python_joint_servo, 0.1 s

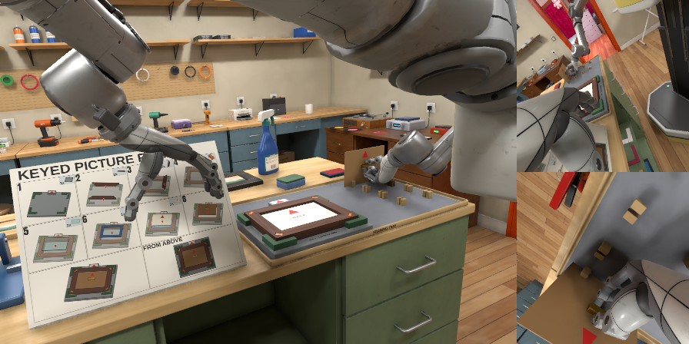R joints 40 78 -89 115 -14 -57 -59, 603 -448 936, 96 -27 3, 3 0 -100, 6, tips 17 40 134, 26 62 135, 7 63 134, -11 45 62. L joints 72 100 -79 123 133 -57 -69, 447 364 1068, 0 0 -100, 5 100 0, 104, tips 7 24 126, 25 -126 126, 7 -127 126, -11 -127 123. Torso joints 797. Base. Camera -61 605 1266, 74 -61 -26, -65 -76 -7
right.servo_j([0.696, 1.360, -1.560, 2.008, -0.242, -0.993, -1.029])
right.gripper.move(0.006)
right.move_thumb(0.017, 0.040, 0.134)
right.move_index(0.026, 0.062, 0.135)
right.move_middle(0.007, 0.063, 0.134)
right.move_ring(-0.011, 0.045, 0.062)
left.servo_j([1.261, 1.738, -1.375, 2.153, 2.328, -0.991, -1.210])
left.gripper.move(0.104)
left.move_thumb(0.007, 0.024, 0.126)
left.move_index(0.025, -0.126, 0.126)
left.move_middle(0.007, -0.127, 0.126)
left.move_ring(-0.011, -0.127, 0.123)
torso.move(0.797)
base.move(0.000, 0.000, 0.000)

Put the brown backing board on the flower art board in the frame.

right.servo_j([0.708, 1.381, -1.556, 2.038, -0.224, -1.000, -1.043])
right.gripper.move(0.000)
right.move_thumb(0.019, 0.063, 0.124)
right.move_index(0.023, 0.050, 0.130)
right.move_middle(0.006, 0.052, 0.130)
right.move_ring(-0.012, 0.046, 0.061)
left.servo_j([1.261, 1.739, -1.375, 2.154, 2.328, -0.991, -1.211])
left.gripper.move(0.103)
left.move_thumb(0.007, 0.025, 0.126)
left.move_ring(-0.011, -0.128, 0.122)
